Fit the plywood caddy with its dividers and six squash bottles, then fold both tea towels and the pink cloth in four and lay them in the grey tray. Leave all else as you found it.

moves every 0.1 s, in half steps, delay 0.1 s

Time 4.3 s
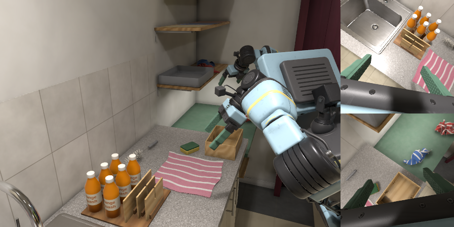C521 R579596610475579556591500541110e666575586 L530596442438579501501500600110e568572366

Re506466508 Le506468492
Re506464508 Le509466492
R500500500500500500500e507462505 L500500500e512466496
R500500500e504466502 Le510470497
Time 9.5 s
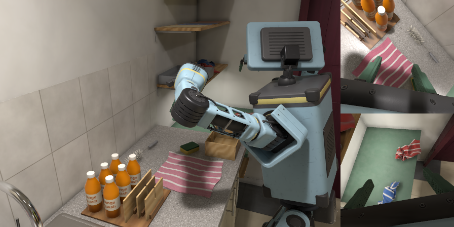C521 R629595690501579562600500498110e700561631 L501611524459591502481489598067e515573446

L483526441504472486500
L485526443503470487494
L485526443503470487500
L483524444503470487493
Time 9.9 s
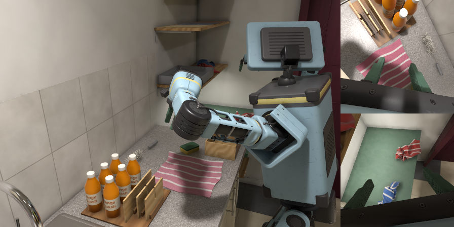C521 R629595690501579562600500498110e701561631 L497616511469595497459489591054e516579437

L483524444503470487500
L485526443503470487493e511522460
L483526441503470485500e516524459
L485524443504470486493e515526465
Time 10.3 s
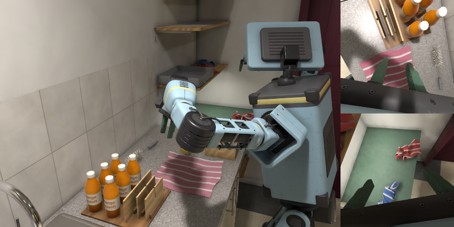C521 R629595690501579562600500498110e700562632 L493622499480598493439493579040e518585428

L483524444503470487500
L484526446503472487494
L484530446503472487500
L484536446503470487497
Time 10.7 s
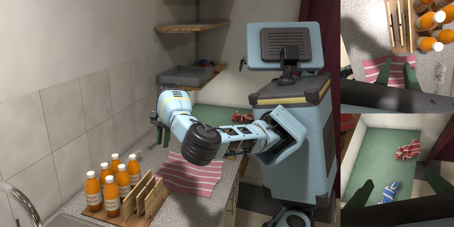C521 R629595690501579562600500498110e700562631 L489628487491599493423498564027e522591421

L483552447507472489500
L480566450509474492500
L482566455509478495500
L485556466507482496500
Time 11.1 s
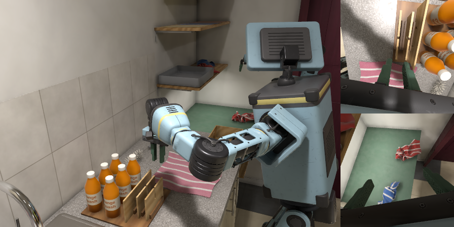C521 R629595690501579562600500498110e700562632 L485640476499600497412500547024e527599413

L491542476504488499500
L494528487503492497500
L496514493
hold
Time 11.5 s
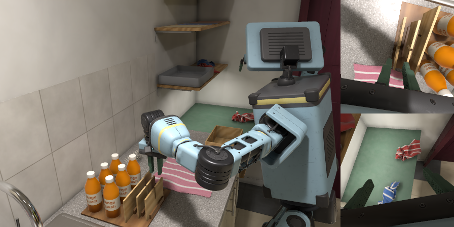C521 R629595690501579562600500498110e700562631 L484647473501600500409500541024e529602411

hold
hold
L500510500
L498522501
L498534501500498500500
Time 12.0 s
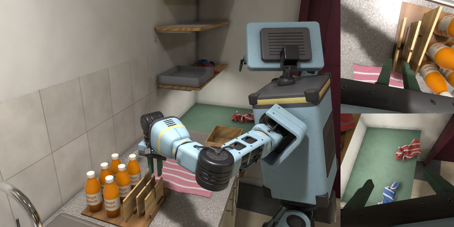C521 R629595690501579562600500498110e700562631 L484649473501600500409501541024e529602411

L498540501500496500500
L500548500
L500552500
L500548500
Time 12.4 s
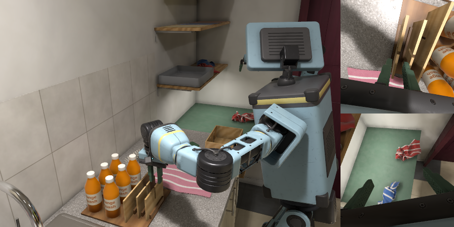C521 R629595690501579562600500498110e700562631 L484659473501600500408501540024e529604410

L500538500
L500528500
L500520500
hold
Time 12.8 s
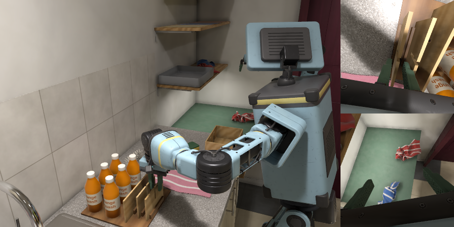C521 R629595690501579562600500498110e700562631 L484666473501600500408501540024e529605411

hold
hold
L500500500
hold
L499500498
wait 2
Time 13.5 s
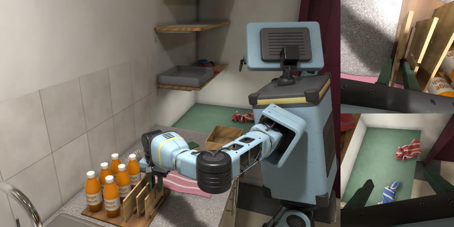C521 R629595690501579562600500498110e700562631 L483666473501600500408501540024e529605411

hold
L500500500500500500476
hold
hold
hold
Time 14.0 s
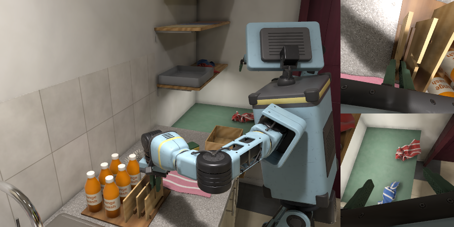C521 R629595690501579562600500498110e700562631 L483666473501600500408501540005e529605411

L500500500
hold
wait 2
L500482500
L500460500
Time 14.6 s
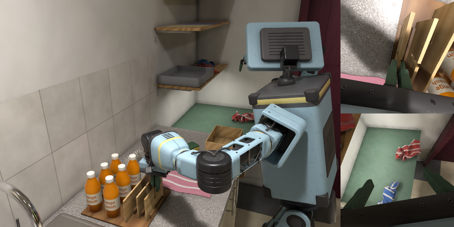C521 R629595690501579562600500498110e700562631 L484665473501600500408501540005e529605410

L500436500
L503422503
L511416514500502500500
L521416529
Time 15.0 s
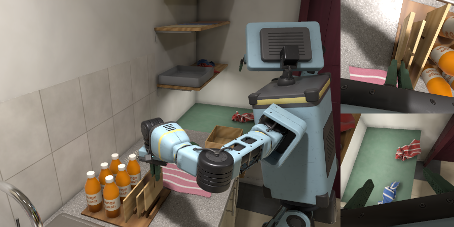C521 R629595690501579562600500498110e700561631 L484649474500600500408500540005e529603411

L539432548500504500500e480472519
L552448564500508500500e479466522
L558464571500514500500
L559476573500518500500
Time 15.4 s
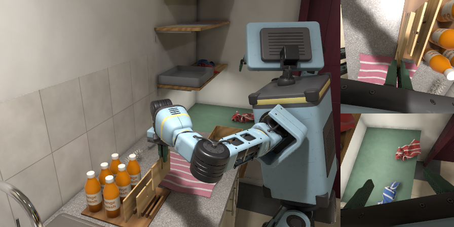C521 R629595690501579562600500498110e700562632 L495637486500600500411500545005e525596416

L561486574500526500500
L559496573500532500500
L561500574502534499500
L561498574502534499500e471466557
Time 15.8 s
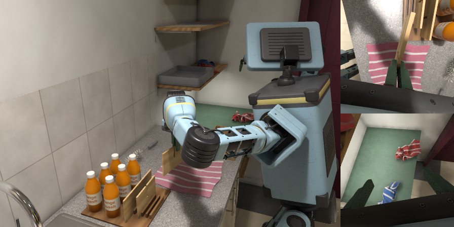C521 R629595690501579562600500498110e700562631 L508636502500600500423500564005e519590425

L559498576500534500500e472460564
L559500576500534500500e473462568
L561500574502534499500e477464573
L561500574502534499500e478472580
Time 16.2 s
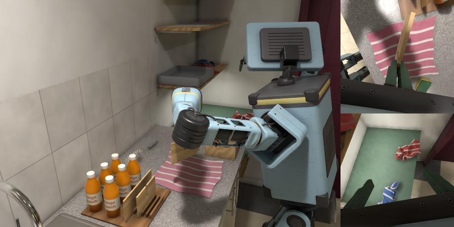C521 R629595690501579562600500498110e700562632 L521636517500600500442500581005e513582440

L559498573500536500500e480474583
L559500573500536500500e486472591
L561500574500534500500
L561500574502534499500
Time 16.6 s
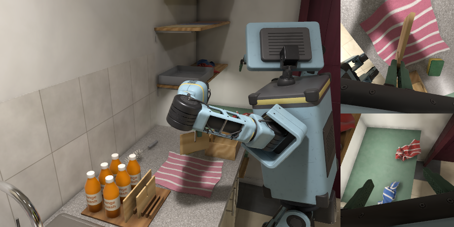C521 R629595690501579562600500498110e700562632 L535636533500600499465501594005e510576460

L559498576502534499500
L558500574500534500500e506482593
L559500573500534500500
L561498574500534500500
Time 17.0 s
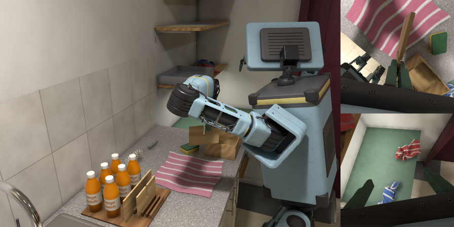C521 R629595690501579562600500498110e700561631 L548635549500600499490501599005e511573481

L561500574500534500500
L559500576503534500500e526498589
L558502577503530500500e534498589
L556506578500526500500e539502589
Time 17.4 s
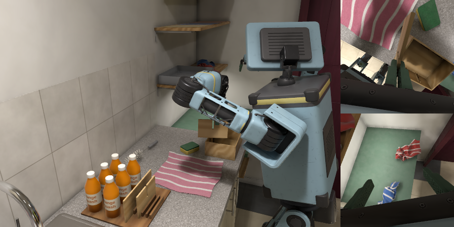C521 R629595690501579562600500498110e700561631 L561636565500600500514500599005e517573501

L554508582500522500500e544508588
L553508584503520500500e547510583
L551510585503520500500e550516580
L549508582500518500500e555518577
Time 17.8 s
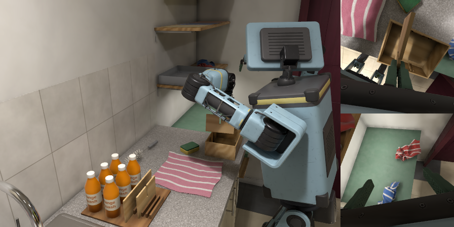C521 R629595690501579562600500498110e700562632 L573638583500600500530500595005e528575520

L544506573500516500500e554516567
L538506562503514500500e547514552
L527506545503510500500e536510538
L517502530501506502500
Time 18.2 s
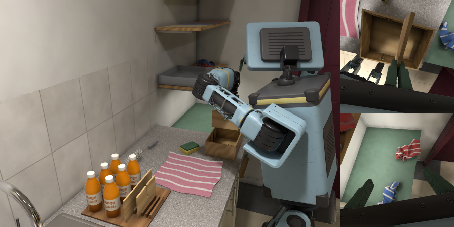C521 R629595690501579562600500498110e700561631 L581639596500600500540500592005e538578532

L507502515
hold
hold
hold
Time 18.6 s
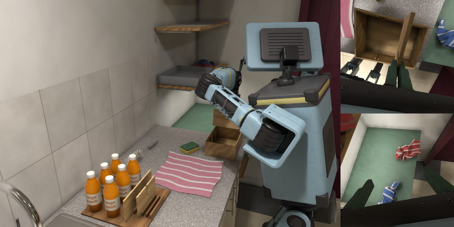C521 R629595690501579562600500498110e700562631 L582639598500600500541500591005e540578534

hold
L501506502
L501512502
L504516502499500498500
L504520502
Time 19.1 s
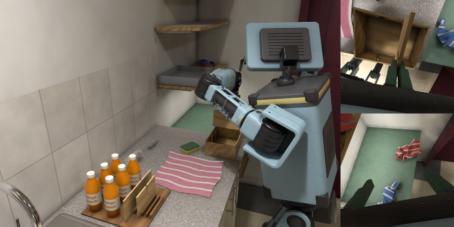C521 R629595690501579562600500498110e700562632 L582641598500600500541500591005e540580534

L504522505
L504520505
L504516502
L503512500502498499500
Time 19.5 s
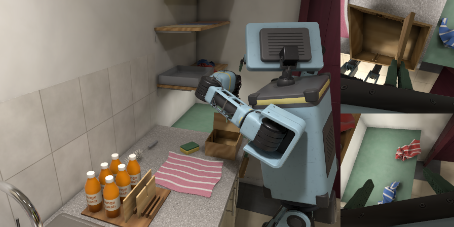C521 R629595690501579562600500498110e700562632 L583645599500600499541500591005e540582535

L501506502
L498502501500500500500
L500500500
hold
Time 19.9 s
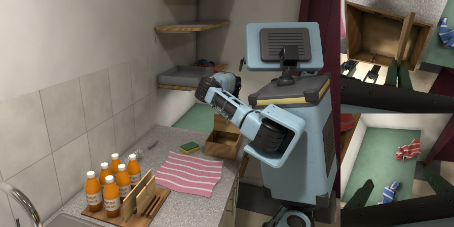C521 R629595690501579562600500498110e700562631 L584647599501600500540500591005e540583535

hold
L500502500
L502508499
L502514499
L500518500
